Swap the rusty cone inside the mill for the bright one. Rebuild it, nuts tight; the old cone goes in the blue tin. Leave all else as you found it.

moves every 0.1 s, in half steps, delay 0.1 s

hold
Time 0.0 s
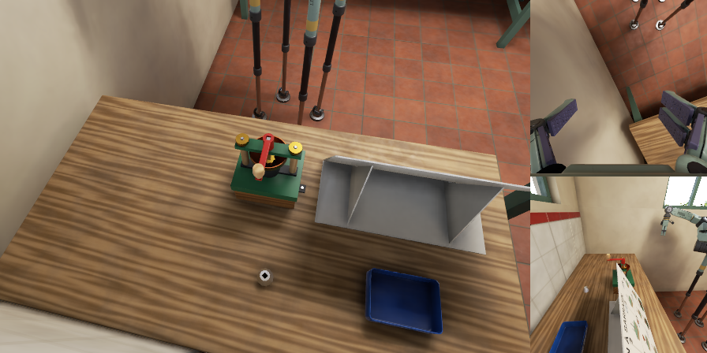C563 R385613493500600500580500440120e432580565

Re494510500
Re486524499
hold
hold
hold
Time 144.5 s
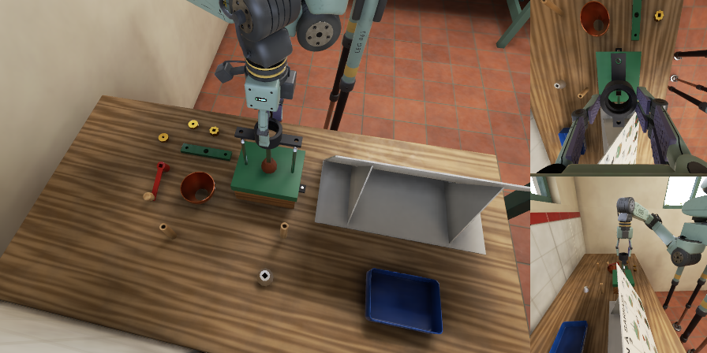C563 R496610340500600500521500598056e448573413

R486466482
R475492465
R461526449e497514473
R454550441e494524470
R455564439e491534469
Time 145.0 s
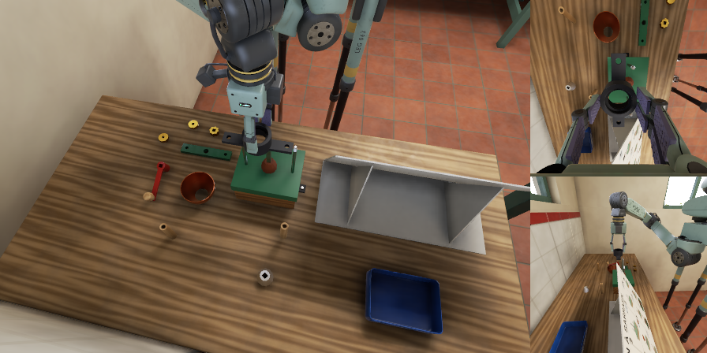C563 R488611330500600501521499598056e448575407

R456572440e491538467
R456576442e491538469
R458576446e492540471
R461578449e494542470
R464580450e495542472
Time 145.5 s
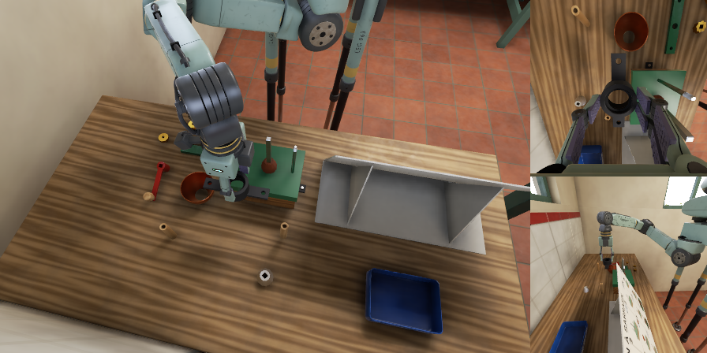C563 R476633314500600500521499598056e446586398

R463584453e496546469
R466584454e498544470
R470584458e499546472
R475580465e500542478
R482570477e499538483
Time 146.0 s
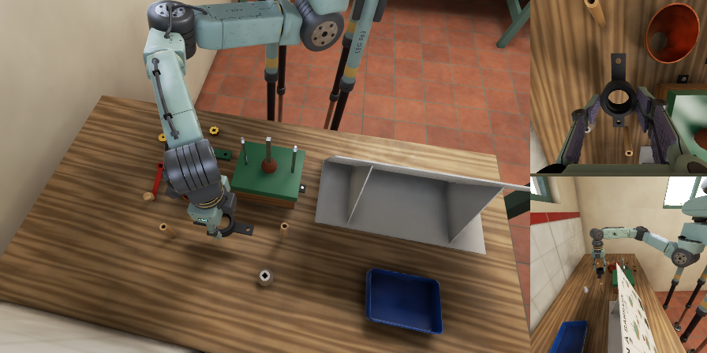C563 R467656302500600501521499598056e445599390

R488556486e500526489
R495536493
R499520498
R502508499
hold
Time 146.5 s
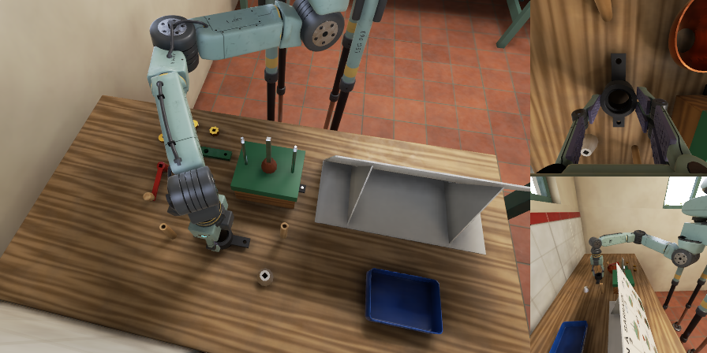C563 R466666300500600500521500598056e445604388

hold
hold
R500500500
R501504502
R501506502
R500504500
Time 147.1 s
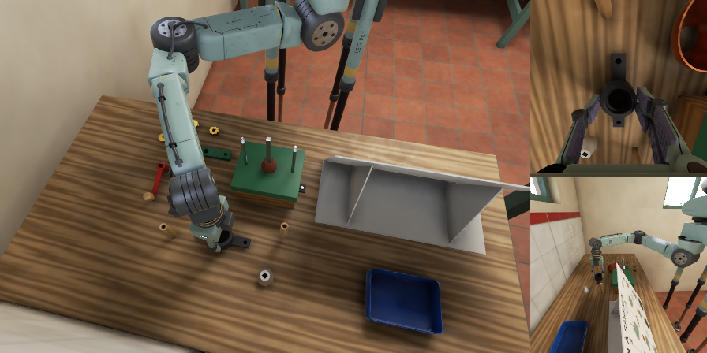C563 R466667300500600500521500598056e445604388

R500502500
R500502500500500500516
hold
hold
hold
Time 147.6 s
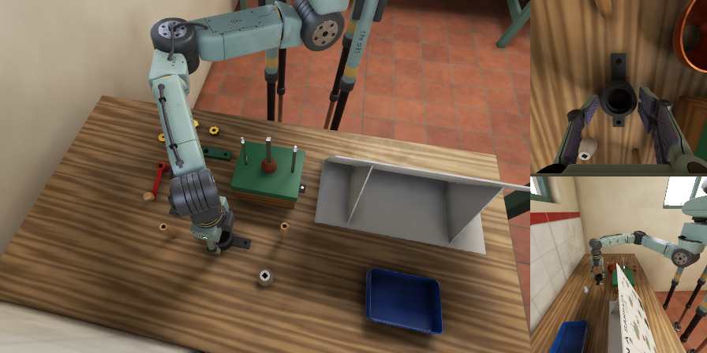C563 R466668300500600500521500598072e445605388

hold
hold
R500484500
R500468500499502498500
R501454502498514496500
R502444504500526496479e501472508
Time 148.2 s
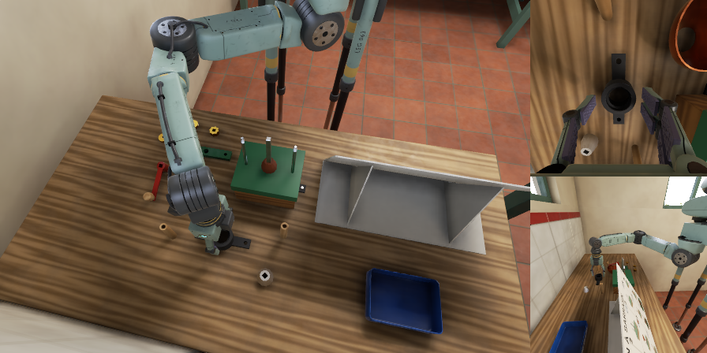C563 R466663300501600499523500597072e445603389

R505442507500530494500e501466513
R508440510497534493500
R512444514497536493500
R514446518497536493500
R516448522497534493500
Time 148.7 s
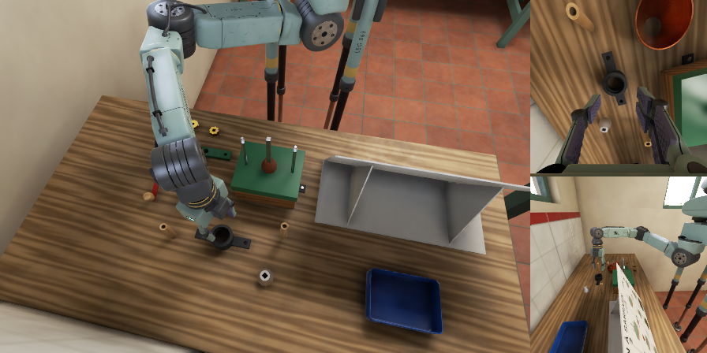C563 R468647303506600496552500585051e445595394

R519448525495534493500e496470532
R522452526496534495500e498468536
R522454528496534495500e499470535
R523458529495536493500e498474538
R525456533495536493500e500470541
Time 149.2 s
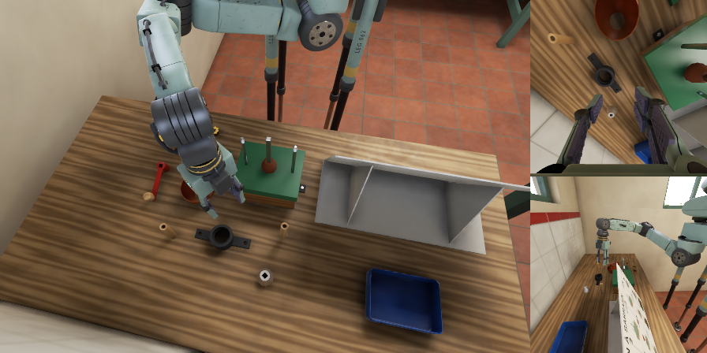C563 R474634310509599488577501563051e444587404

R525460535494534496500
R527462534494536496500e496490538
R527464534494536496500e493506531
R526466537494534496500
R527470539494534496500e499490535
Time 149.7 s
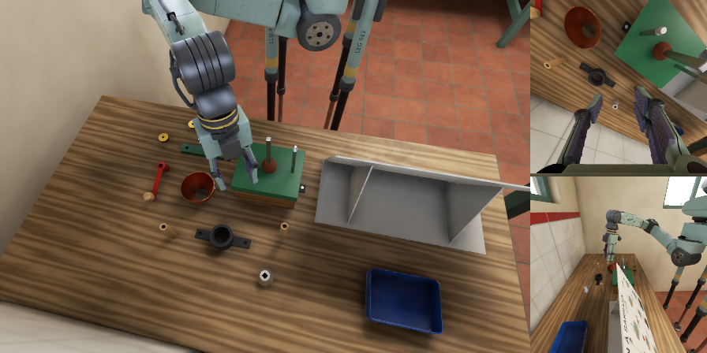C563 R481623320507598479594501533051e443583415

R529470538494536496500e496500528
R528474536495534498500e499496524
R529476538493534499500e506484530
R529478538493534499500e504488526
R528482536493534499500e502496514
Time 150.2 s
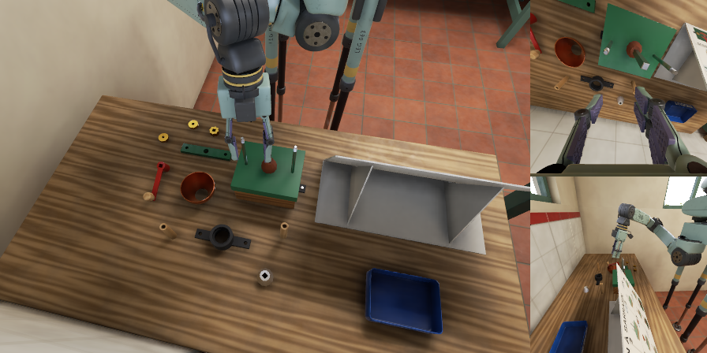C563 R489616330500596471600500500051e444581423

R525486535494536500500e504490514
R523492534494536500500e506490508
R520498528494534500500e502498499
R515506520494532500500e504492498
R508524510498520501500
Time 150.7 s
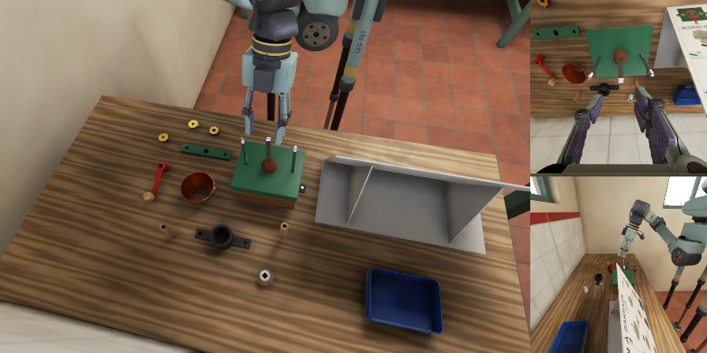C563 R495613339489593466595500467051e444579426

R504542505500508500500
R500558500
R500566500
R500570500500500500500e493522503
R500568500e494520502
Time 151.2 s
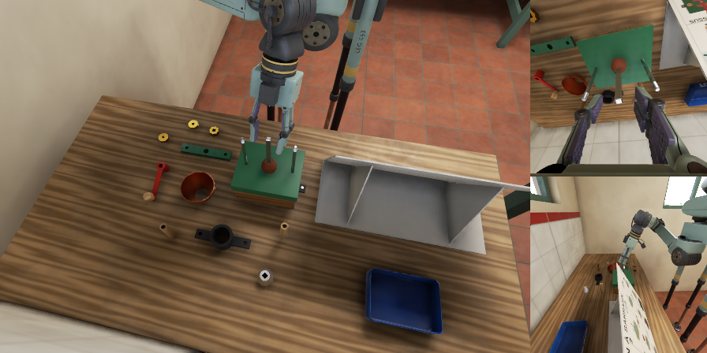C563 R496627340486593466592500461051e443583425

R501570502e491524499
R501566502e492524497
R500558500e492522497
R500548500e495518498
R501534502
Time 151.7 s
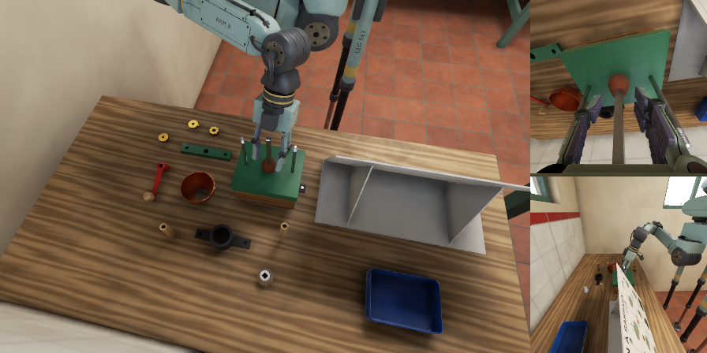C563 R496645340486593466592500461051e441589425

R501522502
hold
R500502500
hold
R500500500500500500481
hold
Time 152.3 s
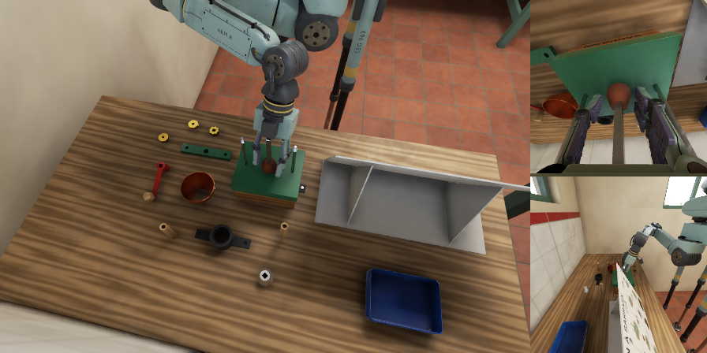C563 R496649340486593466592500461051e440591424

hold
hold
hold
hold
hold
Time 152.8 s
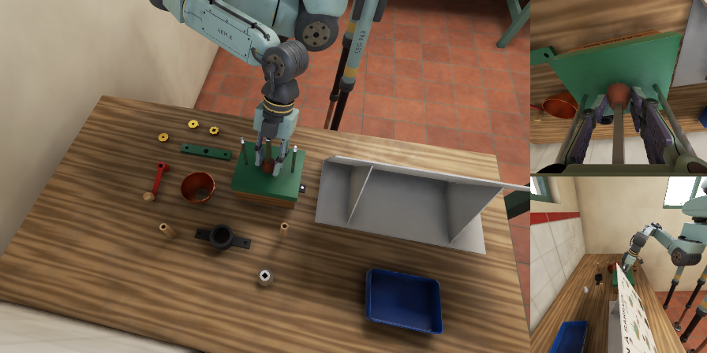C563 R496649340486593466592500461039e440591424

hold
R500486500
R500470500
R500454500
R500444500
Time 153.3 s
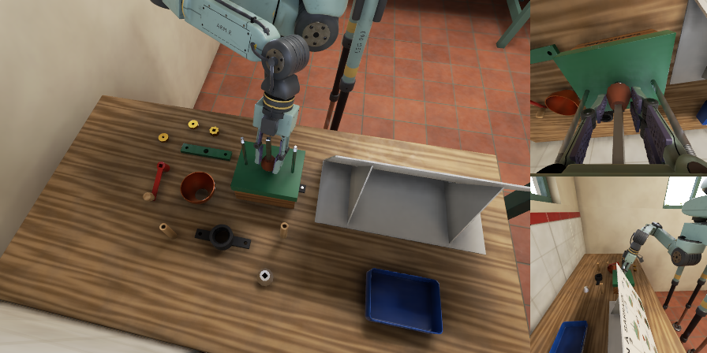C563 R496643340486593466592500461039e441589425

R500440500
R500440500e509472505
R500442500e510472504
R500444500e507478501
R499444498e506480500
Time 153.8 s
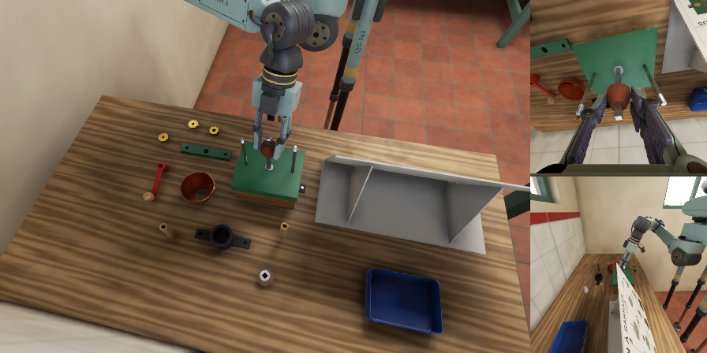C563 R496627340486593466592500461039e443582426

R499444498e508478499
R500444500e508480499
R501444497500496500500e507482497
R506454484500484500500
R512466467500472500500
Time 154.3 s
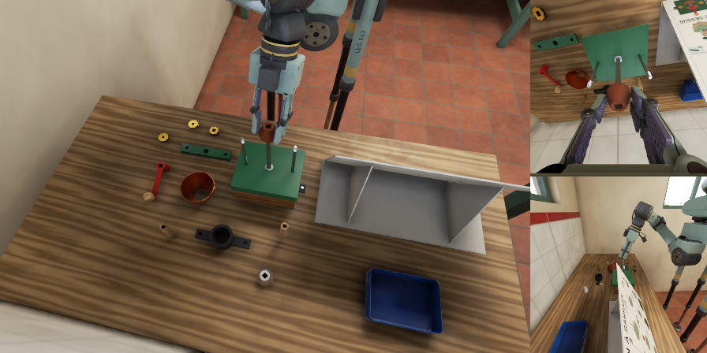C563 R497612339488593465594500466039e445578424

R522478448500464500500
R528488436500462500500
R534496430498462501500
R536500424498464501500e509508429
R539506421498464501500e513508427
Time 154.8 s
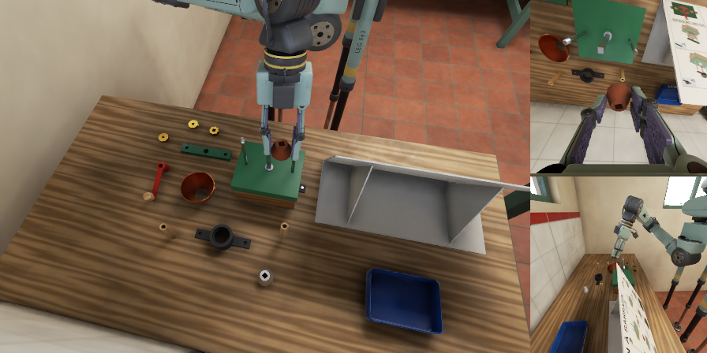C563 R504610321500593464600500500039e445581406

R542510420497464499500e516514424
R544514423497464499500e519518425
R546516422497464499500
R549518421498464501500
R550522423498464501500
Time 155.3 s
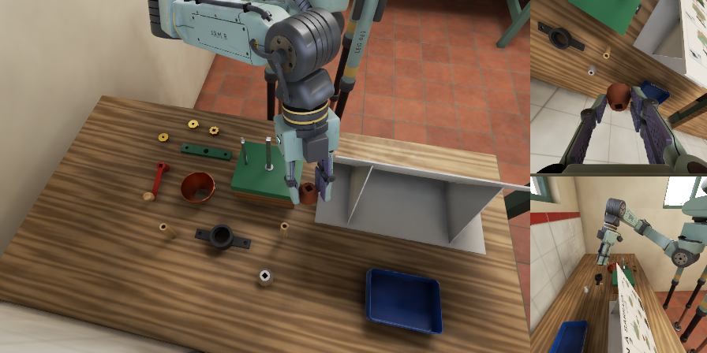C563 R516614300513593466594499534039e452586384

R554526426497462499500e536524426
R554526428497464499500e540524429
R556528431498464501500e546524429
R559532434498464501500e550526432
R563536439497464499500e550528438
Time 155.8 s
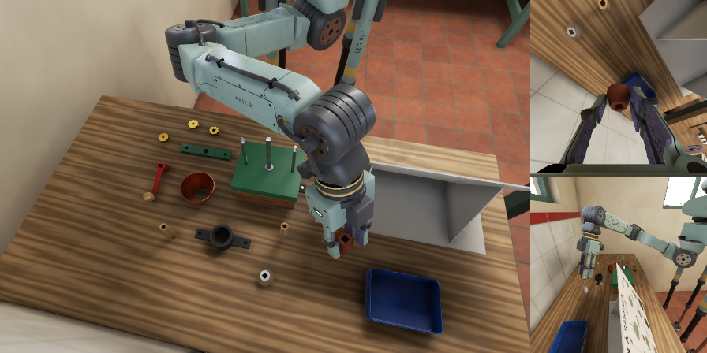C563 R532622280524593473576499565039e464593364

R564538445499464498500e555526440
R568542450500464500500
R571544457498466501500
R574546465497464499500
R571546473497464499500e556528462
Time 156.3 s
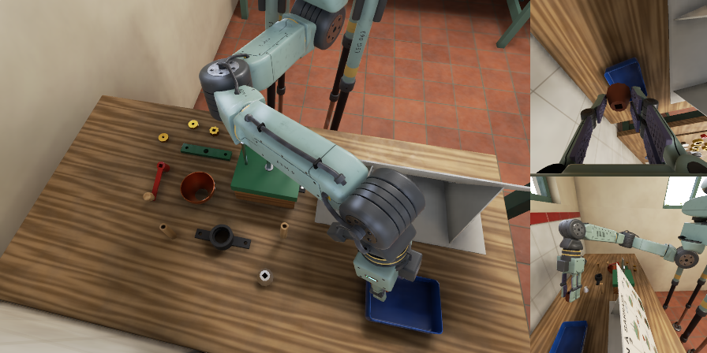C563 R551633267532593483549499587039e481601348

R565542484497468499500e550520468
R553536493500476500500
R536524498500484500500
R522514500500490500500
R509506501
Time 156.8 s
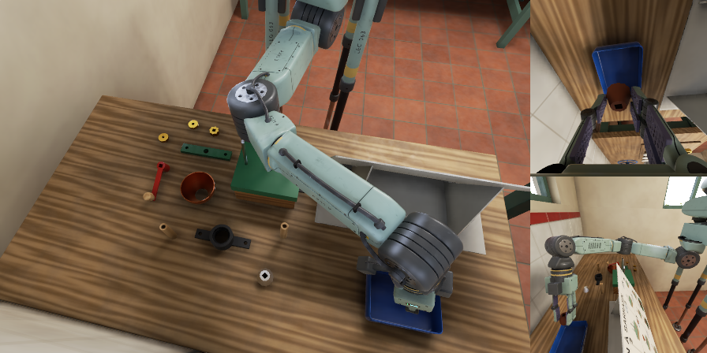C563 R564642264535593490530499595039e491606342

R503500501
hold
hold
Re497484503
Re496464506
R500498500499498498500e496448510
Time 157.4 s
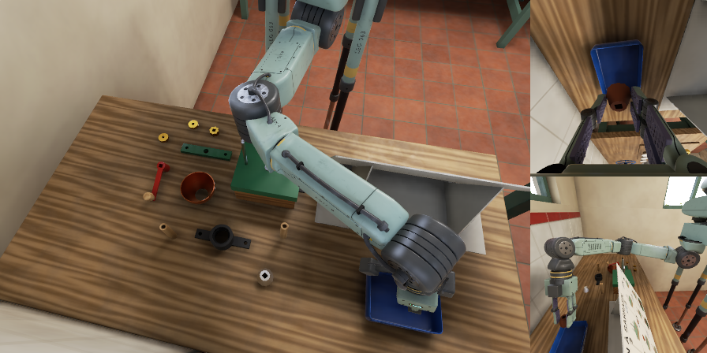C563 R564642264535593490530499596039e491602343

R498498501e498442512
R498498501500500500500e505442511
Re509442511
Re512454508
hold
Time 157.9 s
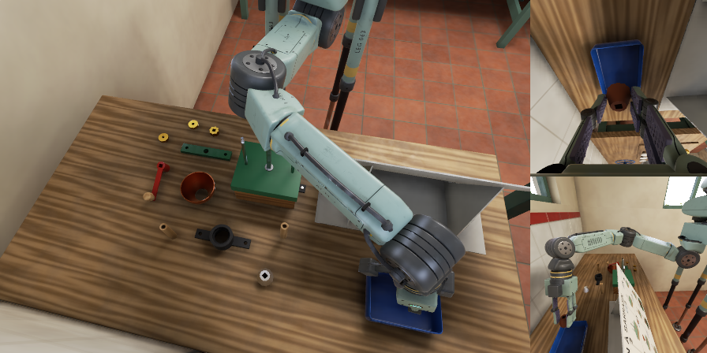C563 R564643264536593490529499596039e492587346

hold
R498498501
hold
hold
R500512500500498500500
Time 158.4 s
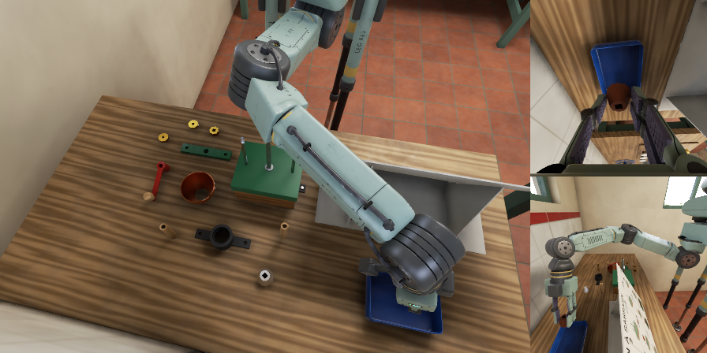C563 R564642264536593490529499596039e492587346

R502528499500496500500
R503546501498492501500
R503558503498490501500e499526492
R503560501498492501500e501526491
R502558499500494500500e502528490
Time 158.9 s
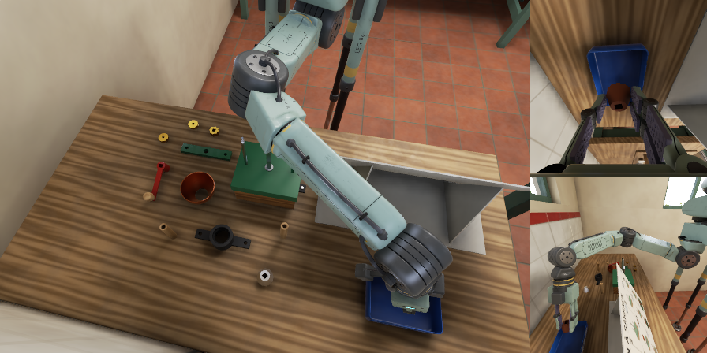C563 R565654265536593492523500597039e492594344

R500554500e498526494
R501552502e498526494
R500546500e498522496
R500538500
R500526500
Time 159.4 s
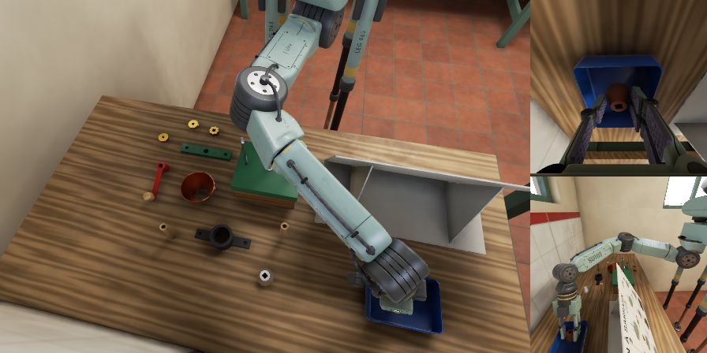C563 R565668264536593492521500598039e491600343

R501514502
R498506501
R498502501500500500513
hold
R500500500
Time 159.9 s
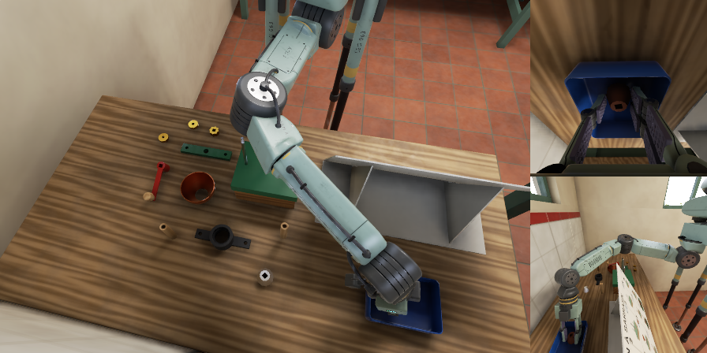C563 R565671265536593492521500598041e491602343

hold
hold
hold
R500488500
R500472500
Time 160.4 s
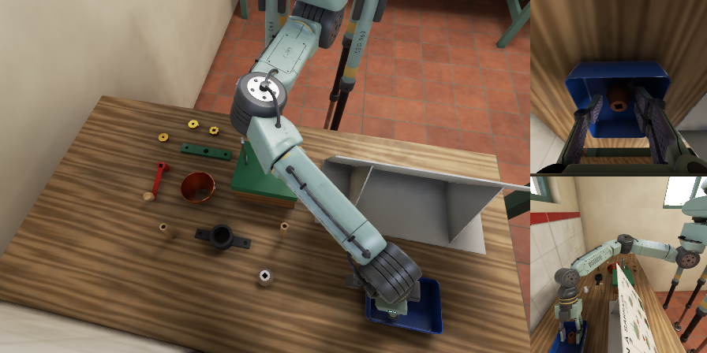C563 R565671265536593492521500598052e491601343

R498456501
R492448501500506500500e495466509
R469452504500516500500e476458521
R441458509500524500500e455462532
R418470512500528500500e442466542
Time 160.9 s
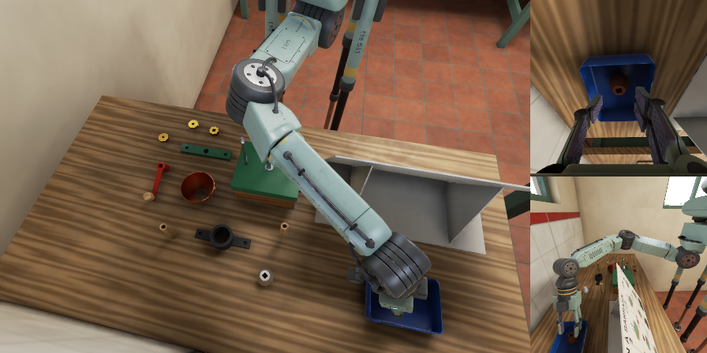C563 R560659265535593489529500596052e486593347

R405478516500528500500e436466550
R401486517500528500500e439474551
R400490516502526499500e444480552
R400494516502526499500e443496550
R401498517501526502500e443510550
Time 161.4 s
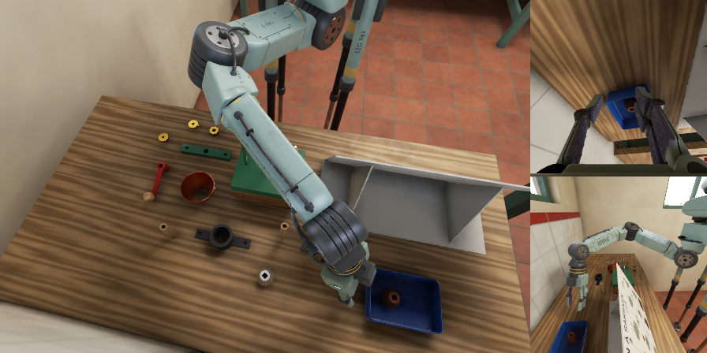C563 R533654270531593480554500584052e469586362

R398502516501526502500e450504551
R398502516500526500500e457494553
R398504516500528500500e462490550
R407508515502528499500e469494545
R419512514502524499500e477494538
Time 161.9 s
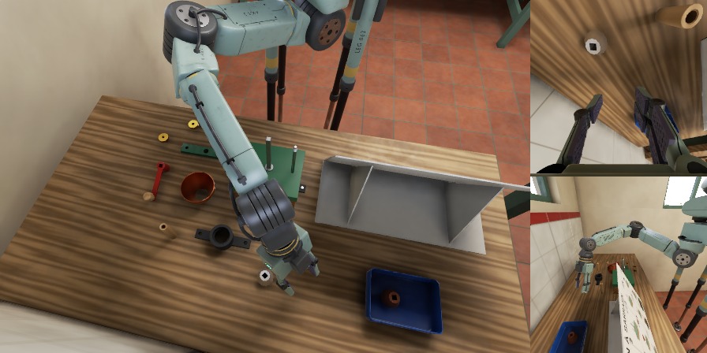C563 R506654274525593472574500568052e457586376

R433516511501522502500e476510532
R457520507501518502500e478526520
R477524503500512500500
R492520501500506500500
R498514501
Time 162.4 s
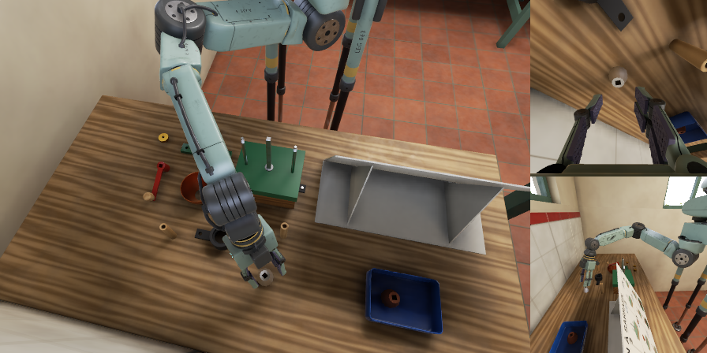C563 R493660276520593469584500555052e452590380

R500508500
hold
hold
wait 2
R502510499
R502520499
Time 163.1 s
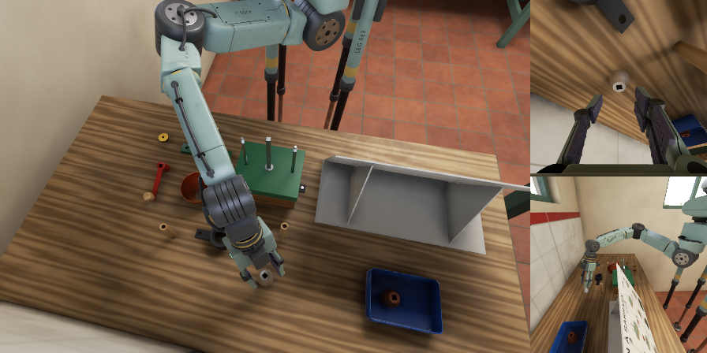C563 R493662276520593469584500554052e452591380

R504528500
R503532501
R500532500
R500530500e500508496
R500524500
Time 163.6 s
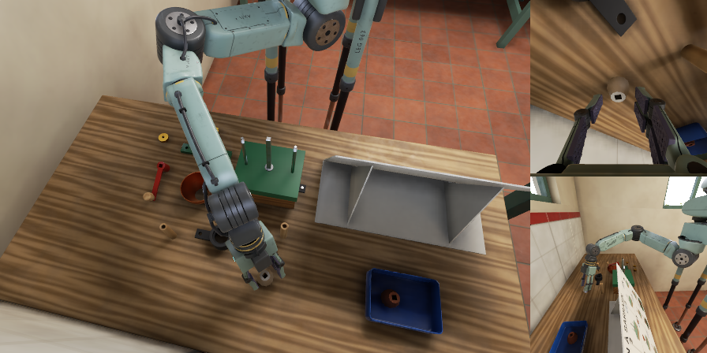C563 R493669276520593469584500555052e452595379

R500516500
hold
hold
R498500501500500500480
hold
